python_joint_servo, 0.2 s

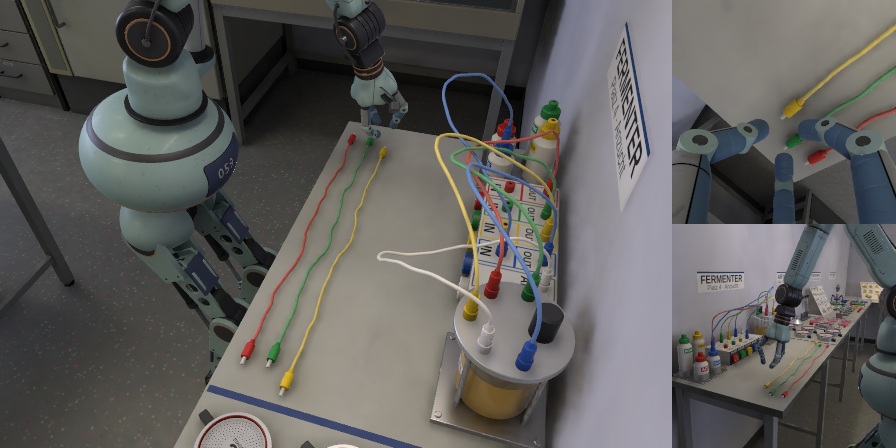R joints -16 23 129 45 12 139, 381 165 93, 16 23 -96, -96 -21 -21, 30, tips 0 -24 146, 20 12 146, -20 11 146. Torso joints 289. Base. Camera 602 -827 756, -23 69 -69, 95 31 -1
arm.servo_j([-0.287, 0.397, 2.258, 0.787, 0.207, 2.430])
arm.gripper.move(0.030)
arm.move_thumb(0.000, -0.024, 0.146)
arm.move_index(0.020, 0.012, 0.146)
arm.move_middle(-0.020, 0.011, 0.146)
torso.move(0.289)
base.move(0.000, 0.000, 0.000)

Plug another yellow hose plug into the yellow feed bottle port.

arm.servo_j([-0.272, 0.451, 2.232, 0.860, 0.244, 2.421])
arm.move_thumb(0.000, -0.024, 0.147)
